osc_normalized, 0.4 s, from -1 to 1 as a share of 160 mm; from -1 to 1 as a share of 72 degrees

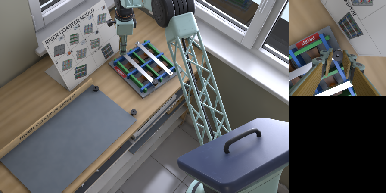R 874 -386 886, 0 0 -100, 74 -68 -1, 28. Camera 72 567 2289, 30 -47 -83, -76 -65 9

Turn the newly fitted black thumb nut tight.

[0.001, -0.001, -0.002, 0.000, 0.000, -0.493, 0.76]
